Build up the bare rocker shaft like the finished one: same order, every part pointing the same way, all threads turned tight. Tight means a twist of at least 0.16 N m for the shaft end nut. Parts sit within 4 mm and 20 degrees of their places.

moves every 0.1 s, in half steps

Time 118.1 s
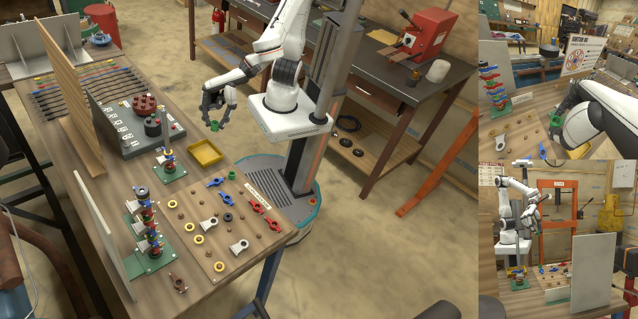C545 R490666464492592462403501523012t522543676i522589678m510564590r485560580l469559572e570585577

R419436524500508502500
R413444526500508502500
R407458527500508502500
R401470527500508502500
R401484527500510502500
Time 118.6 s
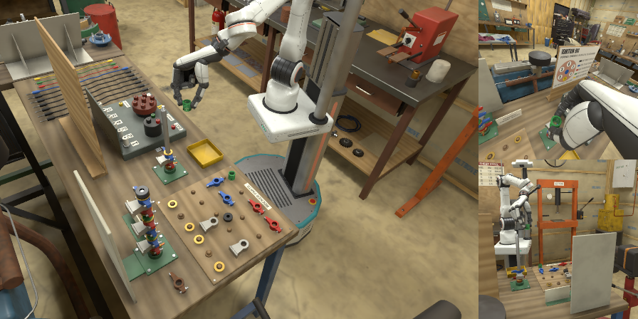C545 R469654470490592462404501528012t522543676i522589678m510564590r485560580l469559572e568585571

R405498527500510502500
R421506522500510504500
R445508515500508504500
R474506509
hold
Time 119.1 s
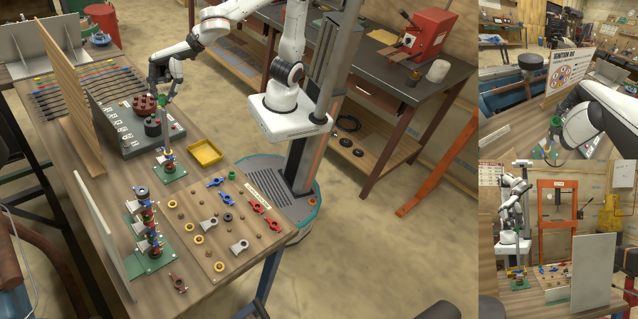C545 R448654475487592463406501535012t522543676i522589678m509564590r485560580l469559572e562585564

R502500502500502502500
hold
R500502502
R502516502
R502528502
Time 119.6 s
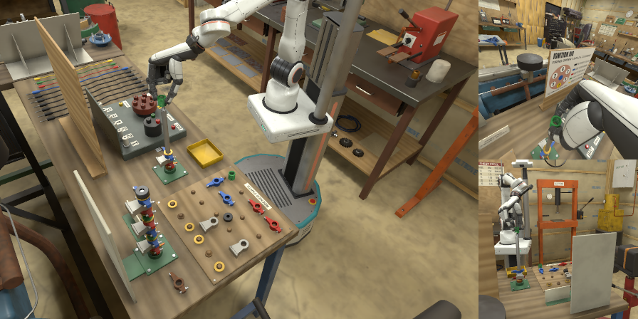C545 R448655475486592464407500536012t522543676i522589678m509564590r485560580l469559572e561585564

R502532502
R502530502
R502534502500504500500
R502542502500506500500
R504564502500510500500
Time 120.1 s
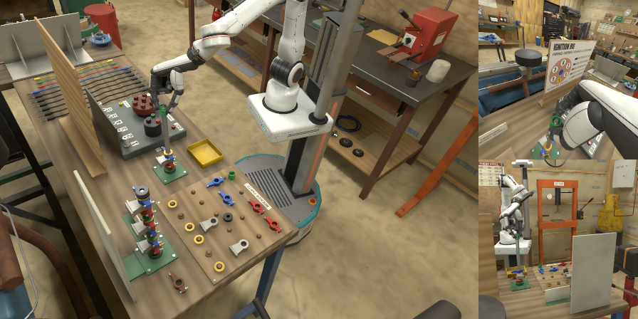C545 R448666475485592464407500538012t522543676i522589678m509564590r485560580l469559572e560585563

R502584502500516500500
R502598500500518500500
R504600500500518500500
R504600500500520500500
R504600500500520500500
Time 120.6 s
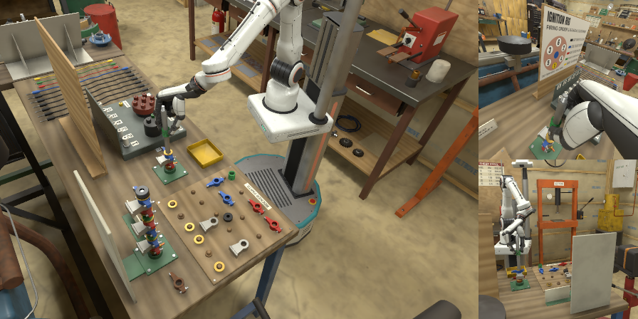C545 R448691475480592467415500552012t522543676i522589678m509564590r485560580l469559572e552587553

R504590500500516500500
R504578502500514500500
R502554502500510500500
R502532502
R502514502
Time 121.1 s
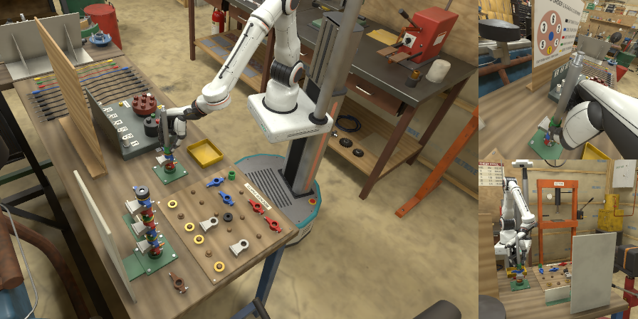C545 R448710475476592469421500561011t522544676i522589678m510564590r485560580l469559572e545591543

hold
hold
Rt502505499m500500499r500501499
Rt501499501i499503501m499500500
Rt501485503i498524503m500500503r500500501l500500501
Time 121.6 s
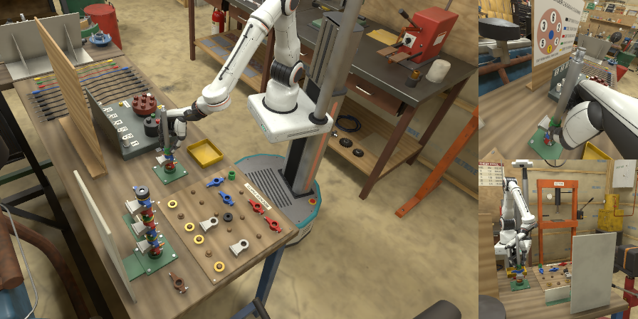C545 R448710475476592470421500561012t523543676i522590678m509564589r486561580l469559572e545591543

Rt499464503i498534503m500498510r500499502l501498503
Rt499446499i498548498m500499513r500499507l501498504
Rt499456496i502533496m499500509r500497511l501498506
Ri502523495m499500507
Rt500491497r500500505
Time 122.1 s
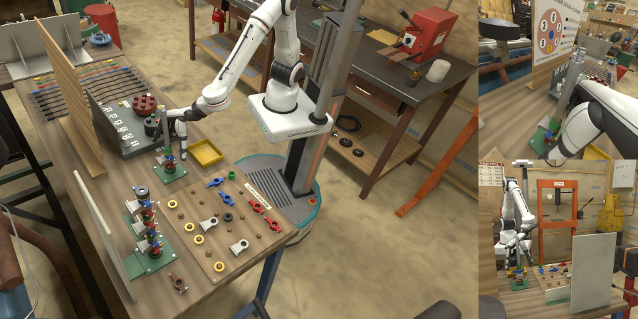C545 R448710475476592469421500561094t522486676i522641678m508562604r486557591l469557579e545591542

Rt500497499m500499503r500500503l500500502
Rr500500503l500500502
Rl500500502
Rl501500502
Rt500508502i500499501l501499503
R502490504t500514502i500493501l501499503
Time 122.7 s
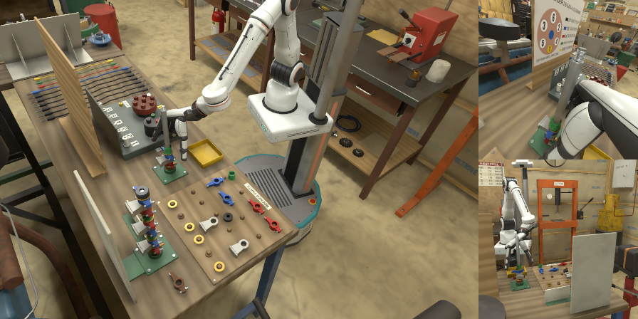C545 R448710475476592469421500561096t522485675i522644678m508562605r486557594l470556583e545591543

R506480508t500517501i500489500
R513474515t500512500i500488500
R521474519t500510500i500490500
R533474524500498500500t500512500i500488500
R543474526502496498500t500513500i500488500
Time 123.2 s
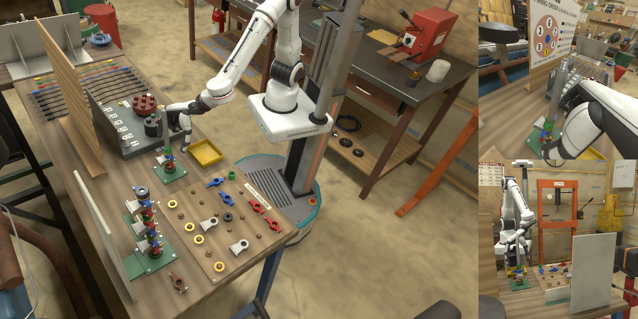C545 R453704478476592469421500561066t522507677i522627678m508562605r486557594l470556585e550589548

R553478523502496498500t499511500i499489500
R557484517502496498500t500509499i500488495
R560492507504494496500t500509493i500488489
R558498497504492496500t500510487i501488482
R555506487504492496500t500508485i502489483
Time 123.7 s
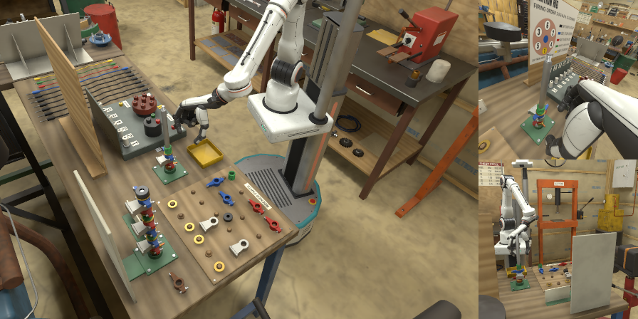C545 R468701481479593471418499557037t522525670i522605667m508562605r486557594l470556585e558586557

R551514476504492494500t500503491i501497491
R544520466504492494500t502505490i501497496
R534524458506492496500t502508493i500501501
R524530451506490496500t502512493i501496500m500500498r500500497l500500498
R517532449504490496500t500501498i500498499m500501500r500500499l501500500
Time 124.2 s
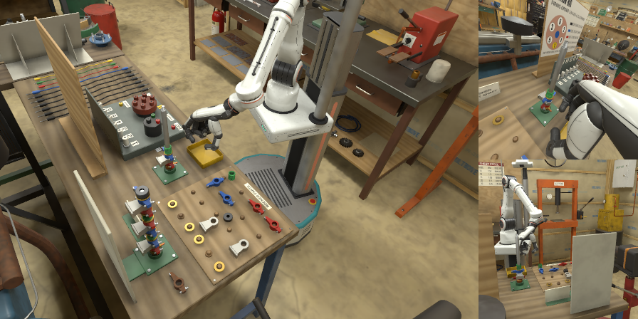C545 R479707471484595474414499550023t524536655i523600658m509562605r486557594l470556584e557587551

R507532448502492496500t499497501i499502500
R499534448502494496500t500497501i500500499m500500501r500500501l500500501
R491534447502494496500
R484532449502494498500
R480530451502494498500
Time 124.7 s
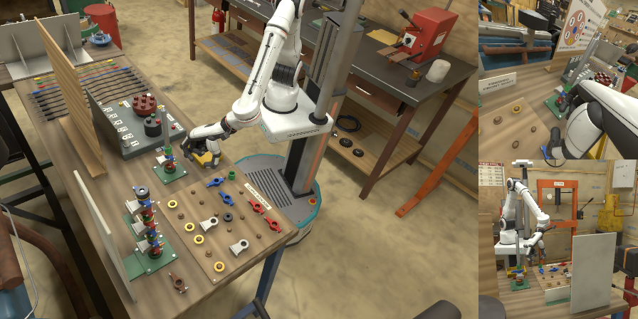C545 R478716457488597477411500545023t524535655i524598656m509562605r486557594l469556584e551593536

R476528451500494498500
R472528453500494500500
R468526454
R466526456500496500500
R464524456
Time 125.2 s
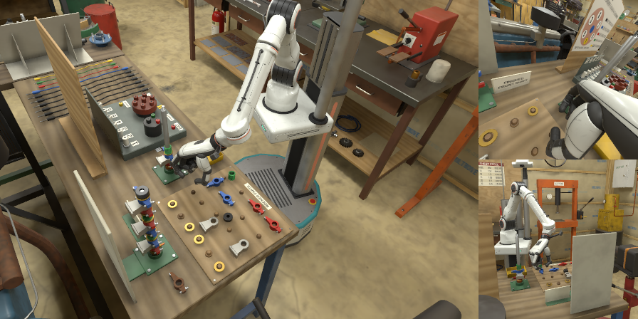C545 R471725443491597479409500541023t524535655i524598656m509562605r486557594l469556584e544601523

R464522456500498500500
R462520458500498500500
R464518462
R470516468500498502500
R477510477
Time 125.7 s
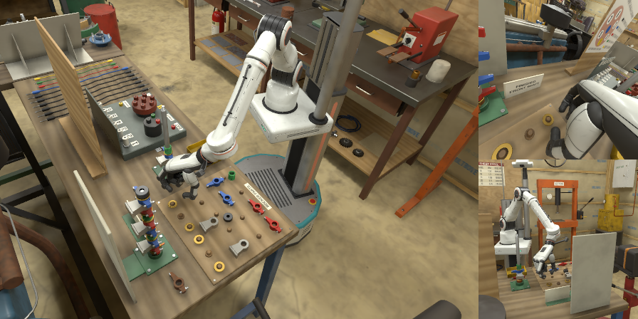C545 R461731432492598480408500539023t524535655i524598656m509562605r486557594l469556584e537611513

R483506483
R490500492
hold
hold
hold
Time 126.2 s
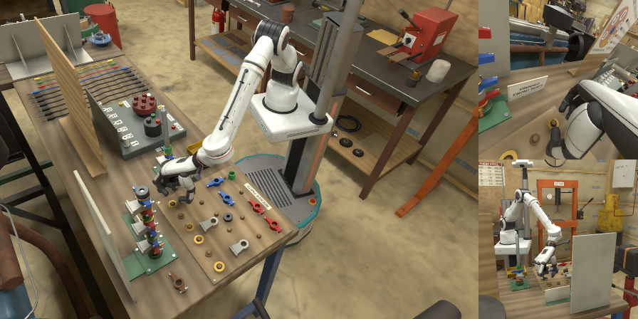C545 R459732429491598480408500539023t524535655i524598656m509562605r486557594l469556584e536613511

R494514502
R486530501
R488538501
R496532502
R502524502
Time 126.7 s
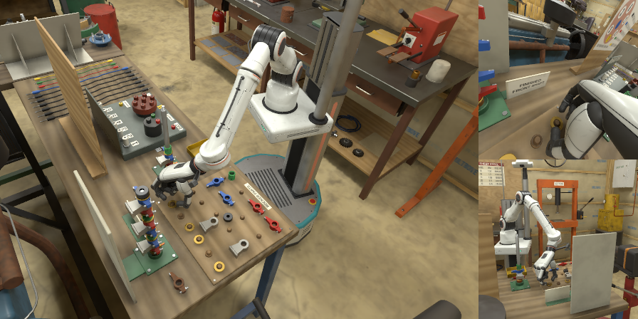C545 R456739429491598480408500539023t524535655i524598656m509562605r486557594l469556584e533617508

R502516502
hold
hold
hold
hold
Rt500504500i500497500
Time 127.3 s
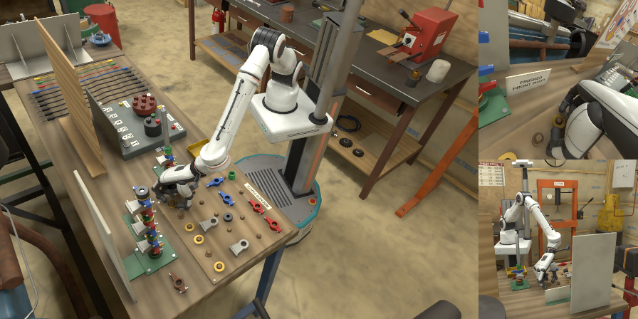C545 R456742429491597480408500539023t524535655i524598656m509562605r486557594l469556584e533618507

Rt500506500i500495500
hold
Ri501495500
Ri501495500
Rt500501500i500495500
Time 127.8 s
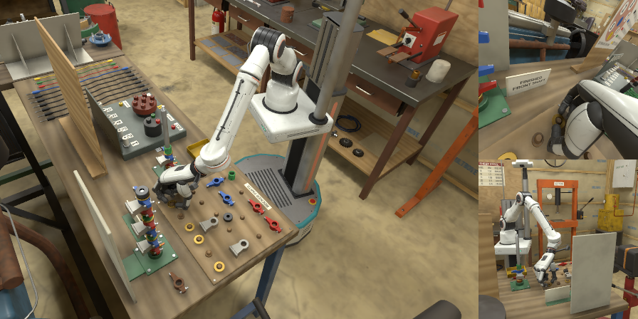C545 R456742429491597480408500539014t524541655i525592657m509562605r486557594l469556584e533618507

Rt500502500i500495500
Rt500499499i500499499
Rt501501498i501497498m500500499r500500499l501500499
Rt501502498m500500496r500500496l501501496
Rt501504499i501496499m500500495
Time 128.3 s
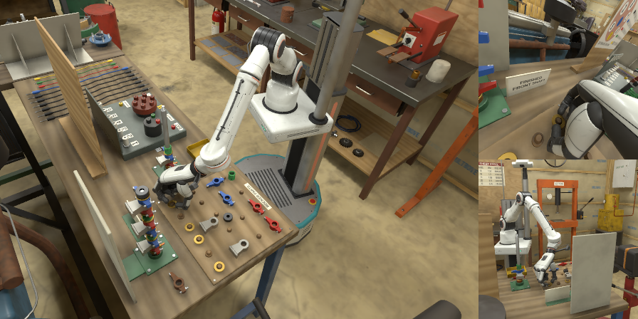C545 R456742429491597480408500539013t524541654i525589656m509562604r486557592l470556583e533618507

R502494502t500505499i500496499m500500495r500500496l501501496
R500490502i500495499m500500495r500500496l500501497
R500480502t500506498i500494498m500500496r500500496l500501497
R500466502t501504499i501495499m500500496r500501496l500501497
R502444504t500503499i500497499m500500496r500501496l500501497
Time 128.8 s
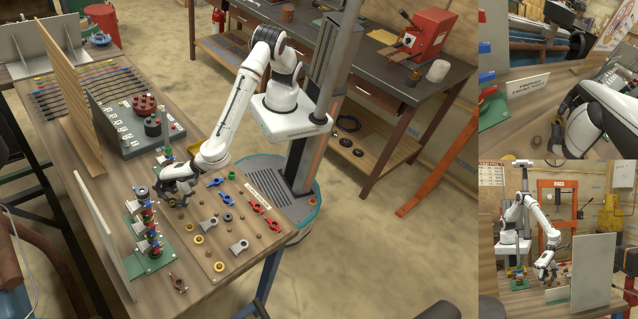C545 R456737429491597479408500539013t524541654i525589657m509562595r486558585l470558577e534616509

R502424506m500501497
R502408508m500501499r499502498
R502400510i501497498r499501500
R501396514i501496498
R501394518t500504499m500500499r500501499
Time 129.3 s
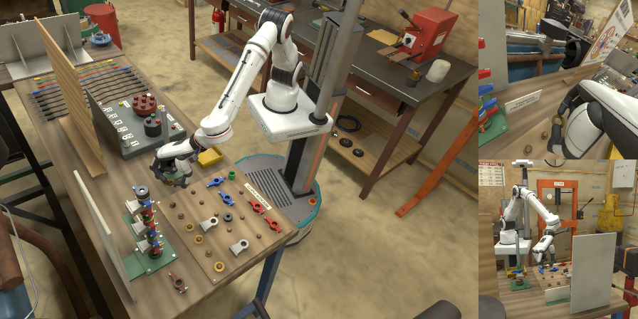C545 R457711432491597479408500539013t524541654i525589657m509563594r485559583l469558575e538606518

R501396520500498498500t501505499i501495498m500501497r500502498l500500498
R499396522r500501497l500501498
R499398526t501506498i501494497m500501497r500501497l500501498
R497398530r500501498
R494400534l501500499
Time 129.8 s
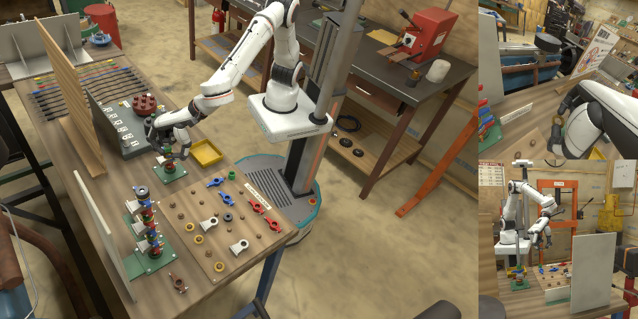C545 R456684438492597479408500538014t525542655i525589657m509564590r486561580l469559573e543597529

R494402542500498500500t500506498
R491410552
R487416561t500505498i501495498
R482432573502500500500i501494498
R480450585502498500500t500506498
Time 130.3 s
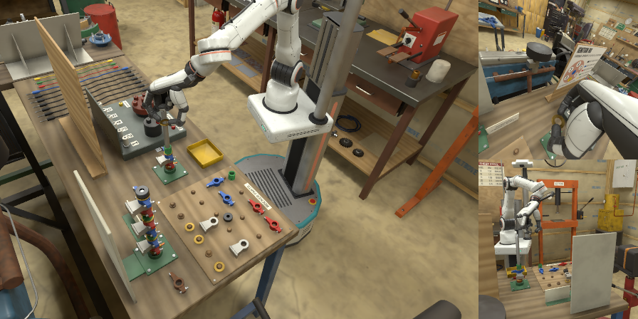C545 R453663454492597479407500537013t524542655i525589657m509564590r486561580l469559572e548590543

R477478593i501494497
R477498595
R486510577
R493508558
R497504530
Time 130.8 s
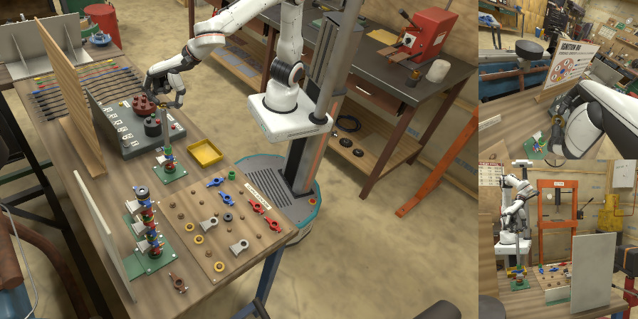C545 R448663473492597479407501536013t524542655i525589657m509564590r486561580l469559572e554587556

R500500510
R502500502502498500500
Rt500504498i500496498
R500498502t500502499i500497499m500500501r500500501l501500501
R500500502m500499503r500499502l501499502
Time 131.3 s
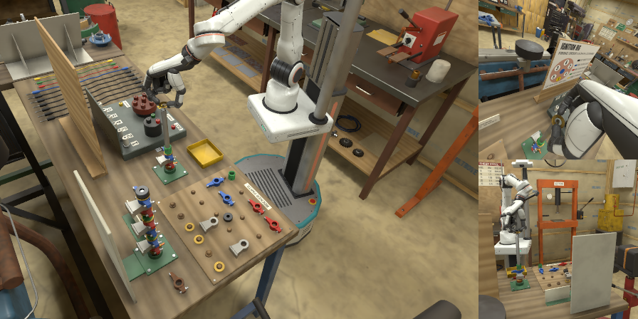C545 R448663474492598479406500535014t524541655i525589657m509564590r486561580l469559572e555586556

R496512506m500499504r500499503l501499503
R494524508t500503499
R494530506
R498528504498502502500m500500501r500499501l500499501
R502532504494504504500
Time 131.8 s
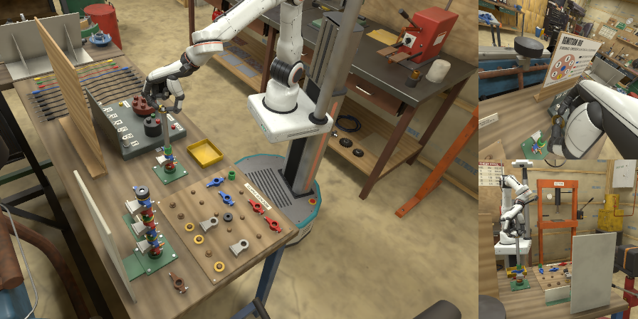C545 R447670474492597479407500536013t524541655i525588657m509563594r486559584l469558576e553587555

R504540504488508505500
R502554504480512509500t500504499
R502562504475514511500i501497498m500500499r499501499l501501499
R504562504478512509500t501505498m500500498r499501498
R504560502486512507500i501496498m500500497r500501497l500501498
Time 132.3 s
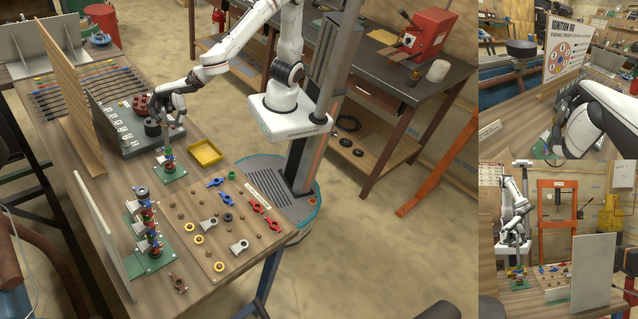C545 R447685474481591463411500546013t524541655i525589656m509563593r486560583l469558575e554586556

R504572502494516504500m500501497r500501497l500501498
R502588500498520502500t500503499i500497499m500500499r500501499l500500499
R500590500500522500500m500500501r500500501l501500501
R502582502500520500500m500499503r500499502l501499502
R502558502500512500500r500499502
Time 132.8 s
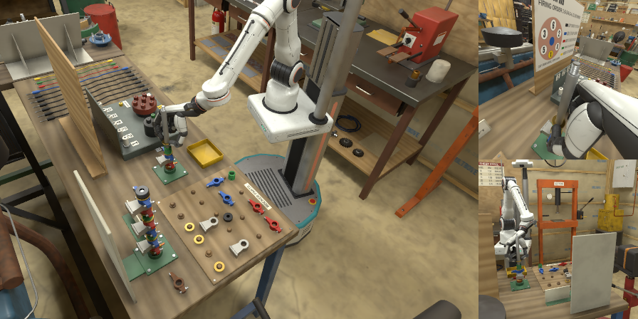C545 R447707474474590466420500560013t524541654i525589657m509563593r486560583l469558575e546590545

R502536502500506500500
R502514502t501504499i501496498m500500499r500500499
Rt501503499i501497498m501500500
Rr499500500
Rt500503499i500497499m500500501r500500501l501500501
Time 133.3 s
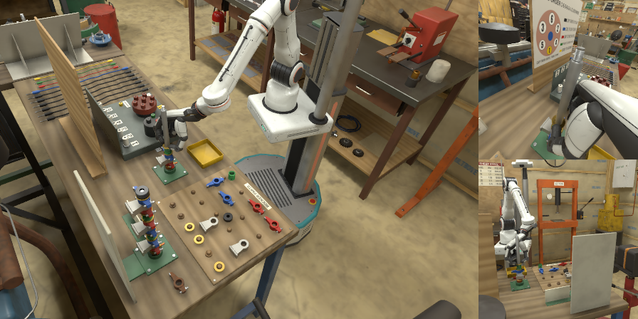C545 R447711474474590466421500562013t524541655i525589656m510562593r486559583l469558575e544592542

hold
Rt501500503i499503507m500500502r500500501
Rt501485517i496522519m500500504r500499502
Rt498467523i494546521m500499508r500499503l501499502
Rt499449516i498548512m499500508l501497504
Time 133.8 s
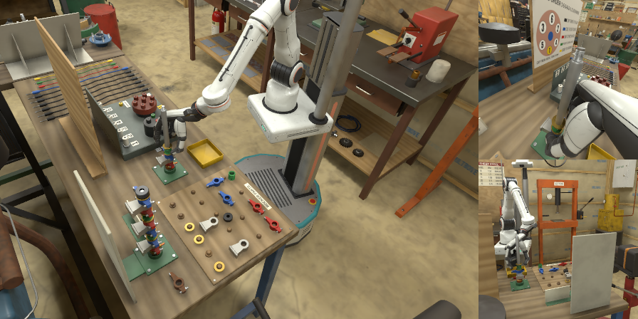C545 R447710474474590466421500562039t525527671i520613676m509562598r486559585l470557577e544592542

Ri501536500m500500508r500500503l501497505
Rt499477498m500500504r500500503
Rr500500503l500500503
Rt498495499r500500503l500500502
Rr500500503l500500502
